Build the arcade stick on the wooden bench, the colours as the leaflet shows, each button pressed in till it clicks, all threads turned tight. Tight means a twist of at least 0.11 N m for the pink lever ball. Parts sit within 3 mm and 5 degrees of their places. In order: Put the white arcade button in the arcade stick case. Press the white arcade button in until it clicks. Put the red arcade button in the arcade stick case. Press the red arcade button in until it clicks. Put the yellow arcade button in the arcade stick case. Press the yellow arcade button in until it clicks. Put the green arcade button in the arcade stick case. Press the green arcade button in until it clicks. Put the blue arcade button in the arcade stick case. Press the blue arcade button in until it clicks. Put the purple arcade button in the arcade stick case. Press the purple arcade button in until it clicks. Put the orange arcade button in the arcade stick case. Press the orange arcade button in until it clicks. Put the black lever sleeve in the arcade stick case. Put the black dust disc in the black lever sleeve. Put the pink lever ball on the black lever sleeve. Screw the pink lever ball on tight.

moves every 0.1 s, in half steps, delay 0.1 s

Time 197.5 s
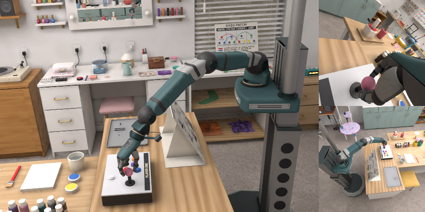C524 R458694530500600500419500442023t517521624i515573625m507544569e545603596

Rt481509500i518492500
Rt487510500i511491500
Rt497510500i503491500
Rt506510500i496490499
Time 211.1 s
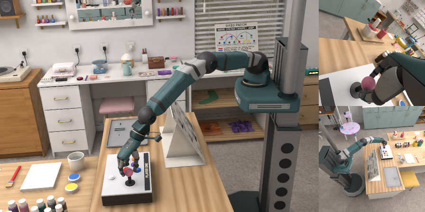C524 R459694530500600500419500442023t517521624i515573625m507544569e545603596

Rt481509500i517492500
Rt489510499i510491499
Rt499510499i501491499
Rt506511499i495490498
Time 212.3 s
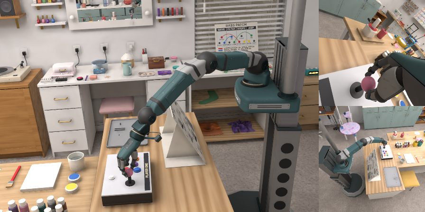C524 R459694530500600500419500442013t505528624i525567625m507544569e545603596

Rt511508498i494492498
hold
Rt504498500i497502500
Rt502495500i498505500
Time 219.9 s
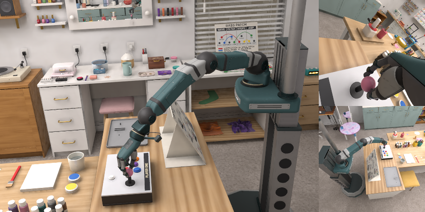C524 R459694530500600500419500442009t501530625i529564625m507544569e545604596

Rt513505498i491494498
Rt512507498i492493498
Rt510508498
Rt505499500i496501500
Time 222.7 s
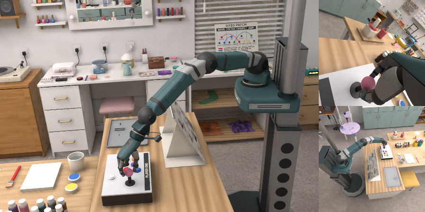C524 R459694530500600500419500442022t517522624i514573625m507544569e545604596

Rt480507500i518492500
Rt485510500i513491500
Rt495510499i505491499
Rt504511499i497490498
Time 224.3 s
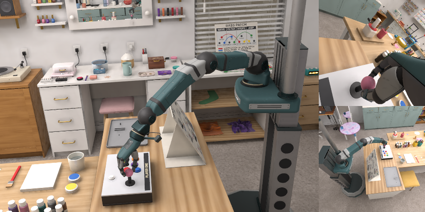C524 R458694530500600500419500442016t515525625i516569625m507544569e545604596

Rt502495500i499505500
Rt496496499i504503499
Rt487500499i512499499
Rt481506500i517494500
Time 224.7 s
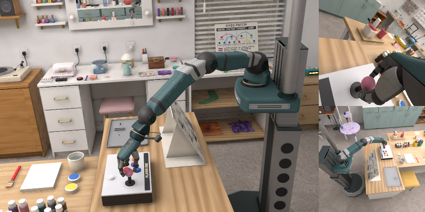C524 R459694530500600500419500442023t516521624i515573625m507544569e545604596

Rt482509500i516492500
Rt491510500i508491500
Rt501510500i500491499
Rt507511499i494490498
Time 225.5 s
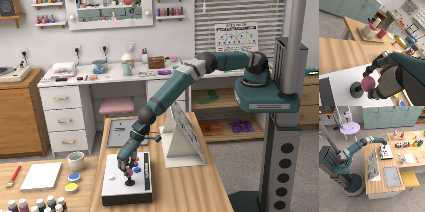C524 R459694530500600500419500442007t499532624i532563625m507544569e545604596

Rt511504499i492495498
Rt512504498i491495498
Rt512506498i491494498
R501500502t512507498i492493498
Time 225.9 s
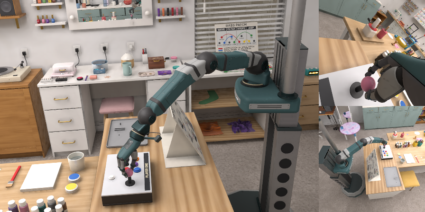C524 R458694530500600500419500442013t506528624i525567626m507544569e545604596

Rt510508498i494492498
Rt506499500i496501500
Rt504497500i498503500
Rt502495500i498505500
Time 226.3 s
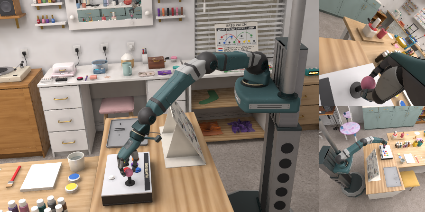C524 R458694530500600500419500442017t515525625i515569626m507544569e545604596

Rt499496499i501503499
Rt490498499i508501499
Rt483504500i516496500
Rt481508500i518492500
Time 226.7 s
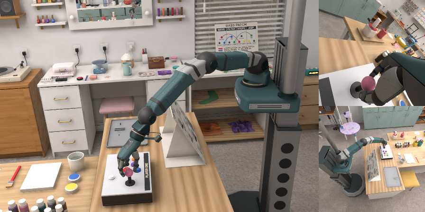C524 R459694530500600500419500442023t514521624i517573625m507544569e545604596

Rt488510500i512491500
Rt497510500i503491499
Rt505511500i496490499
Rt508510499i494490498
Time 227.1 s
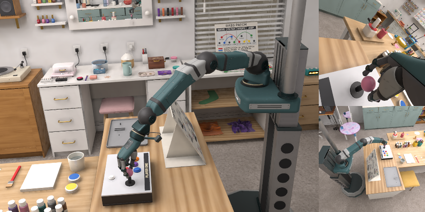C524 R459694530500600500419500442012t496528624i534565625m507544569e545604596

Rt508505500i495493499
Rt508504500i494494498
Rt509504500i493495498
Rt510504499i492495498
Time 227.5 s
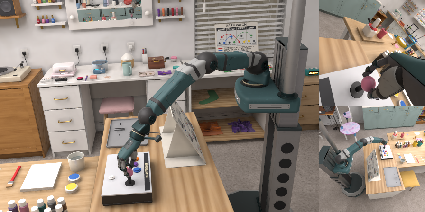C524 R459694530500600500419500442006t499532624i532562625m507544569e545604596

Rt512504498i491495497
Rt513505498i491494497
Rt512506498i491493498
Rt511508498i493492498
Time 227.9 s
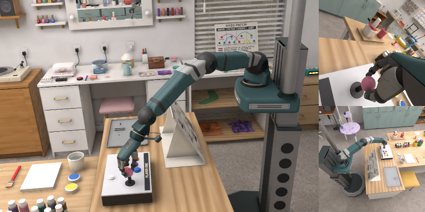C524 R459694530500600500419500442014t508527624i523568625m507544569e545604596

Rt509509498
Rt504498500i498501500
Rt502495500i499504500
Rt500495500i499504500
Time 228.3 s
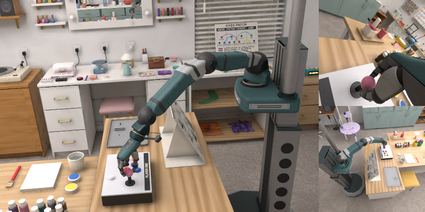C524 R458694530500600500419500442017t517525625i515570625m507544569e545604596

Rt494497500i506503500
Rt485501500i513499500
Rt480506500i518493500
Rt484509499i515491499
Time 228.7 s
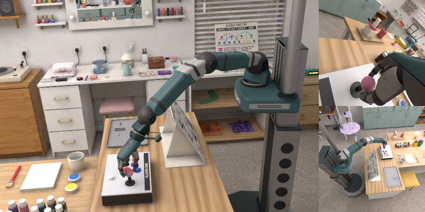C524 R459694530500600500419500442023t514521625i518574625m507544569e545604596

Rt494510499i507491499
Rt503511500i499491499
Rt507511500i494490499
Rt508506500
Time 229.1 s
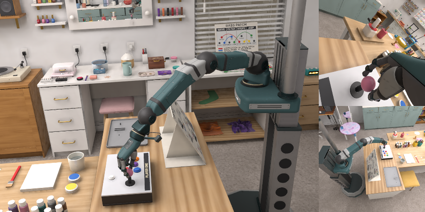C524 R459694530500600500419500442007t497532624i534563625m507544569e545604596

Rt508505500i494494498
Rt509504500i494495498
Rt510504499i493495497
Rt512504498i492495497
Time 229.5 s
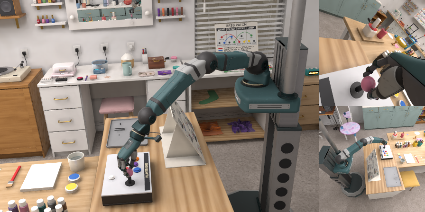C524 R459694530500600500419500442007t500531625i531563625m507544569e545604596

Rt512504498i491495498
Rt513506498i491494498
Rt512507498i492493498
Ri494492498
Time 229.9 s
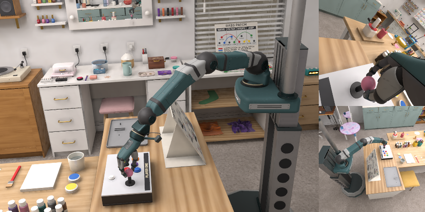C524 R458694530500600500419500442014t508527624i523568625m507544569e545604596

Rt505499500i496500500
Rt502496500i498503500
Rt501495500i499504500
Rt497496500i502503500
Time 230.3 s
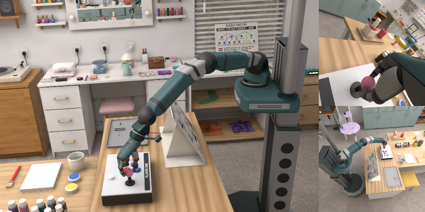C524 R459694530500600500419500442019t517524624i514571625m507544569e545604596

Rt489499500i510500500
Rt482505500i517495500
Rt482509500i518492500
Rt489510499i510491499
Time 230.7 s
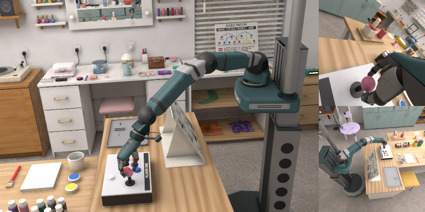C524 R459694530500600500419500442022t506521625i524572626m507544569e545604596

Rt499510499i501491499
Rt506511499i495490498
Rt508509499i494491498
Rt508505500i495493498
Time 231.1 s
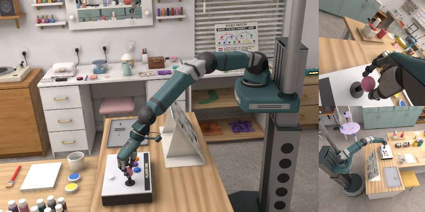C524 R459694530500600500419500442005t498533624i533562625m507544569e545604596

Rt508504500i494494498
Rt510503500i493495498
Rt511503499i492496498
Rt512504499i491495498
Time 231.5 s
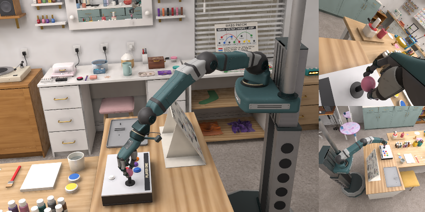C524 R459694530500600500419500442008t500531624i530564625m507544569e545604596

Rt513505498i491494498
Rt512507498i492493498
Rt511508498i494492498
hold
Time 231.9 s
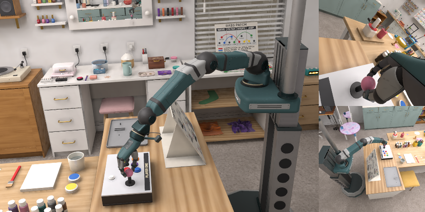C524 R458694530500600500419500442015t509526624i521568626m507544569e545604596

Rt504498500i497502500
Rt502495500i498505500
Rt500495500i500504500
Rt492497500i507502500
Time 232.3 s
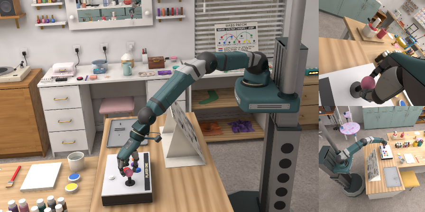C524 R459694530500600500419500442019t517524625i514571626m507544569e545604596

Rt484502500i515497500
Rt481507499i518493499
Rt486510499i513491499
Rt495510499i505491499
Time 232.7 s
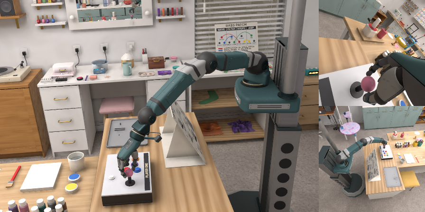C524 R459694530500600500419500442019t502523625i528571625m507544569e545604596

Rt503510500i497490499
R500500500t508510500i494490499
Rt508506501i494493499
Rt508504500
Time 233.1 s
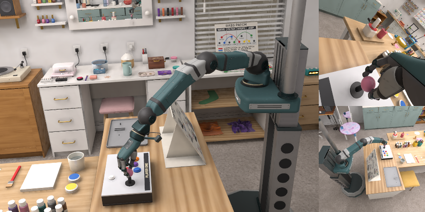C524 R459694530500600500419500442005t498533624i533562625m507544569e545604596

Rt509504500i494495498
Rt511504499i493495498
Rt512504498i491496497
Rt513505498i491495497
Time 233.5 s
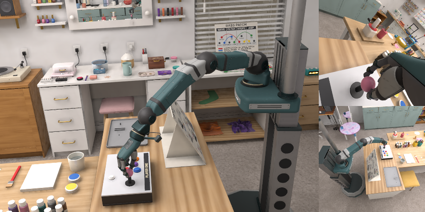C524 R459694530500600500419500442010t501530625i529564626m507544569e545604596

Rt512506498i491493497
Rt512507498i493492498
hold
Rt505499500i497501500
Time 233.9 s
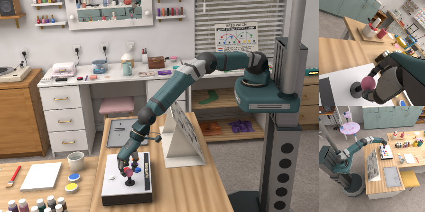C524 R458694530500600500419500442016t512526624i517569625m507544569e545604596

Rt502496500i498504500
Rt502495500i499504500
Rt496496500i504503500
Rt487500500i512499500
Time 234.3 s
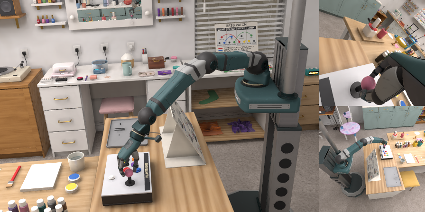C524 R459694530500600500419500442021t517522624i514572625m507544569e545604596

Rt481506500i518494500
Rt482509500i516491500
Rt491510499i508491499
Rt501510500i500491499
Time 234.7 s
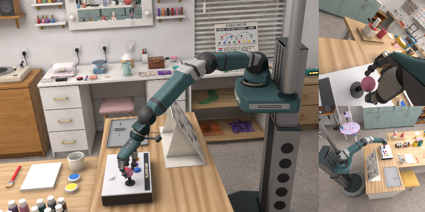C524 R459694530500600500419500442017t499525625i532568625m507544569e545604596

Rt507511499i494490498
Rt509507500
Rt508505500
Rt508504500i495494498
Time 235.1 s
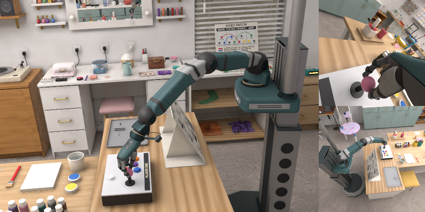C524 R459694530500600500419500442005t498533624i532562625m507544569e545604596

Rt508504499i494495498
Rt509504499i494495498
Rt509505499i493495498
Rt509505499
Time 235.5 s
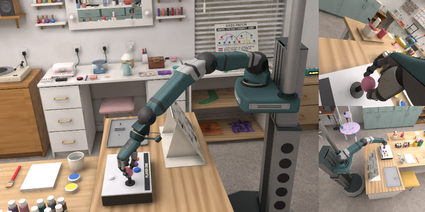C524 R459694530500600500419500442010t501530624i529564625m507544569e545604596

Rt509506499i494494498
Rt508507499i495493498
Rt503499500i498501500
Rt500497500i500503500
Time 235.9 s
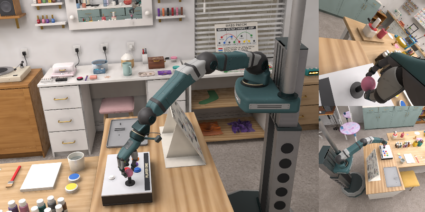C524 R458694530500600500419500442014t507527624i523567625m507544569e545604596

Rt499495500i501504500
Rt498497499i503503499
Rt494500500i506500500
Rt491504500i509496500
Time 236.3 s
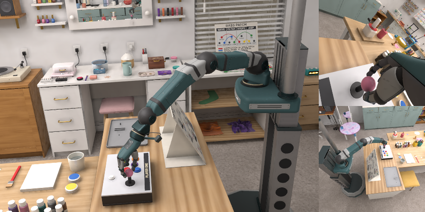C524 R459694530500600500419500442020t507523625i523571625m507544569e545604596

Rt490507500i509493500
Rt494507500i505493500
Rt500508500i500493499
Rt506510500i495491499
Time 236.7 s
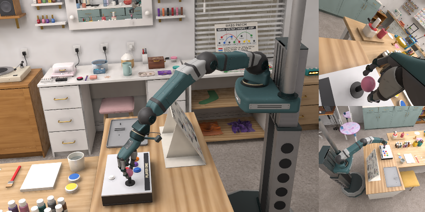C524 R459694530500600500419500442012t496528624i534565625m507544569e545604596

Rt508510499i493490498
Rt508505500i495493499
Ri496494498
Ri496494498
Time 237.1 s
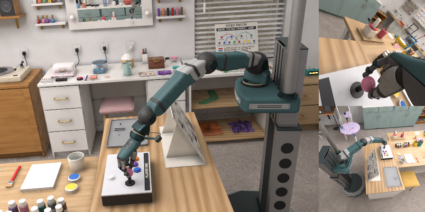C524 R459694530500600500419500442005t498533624i532562625m507544569e545604596

Rt507505500
Ri496494498
Ri496494498
Rt507505500
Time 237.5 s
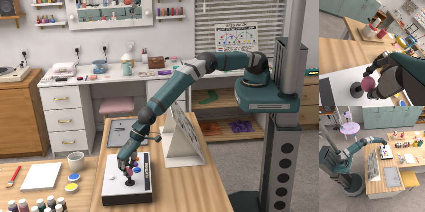C524 R459694530500600500419500442007t500532624i531563625m507544569e545604596

Ri496494498
hold
Rt504506499i497494498
Rt500501499i501499499
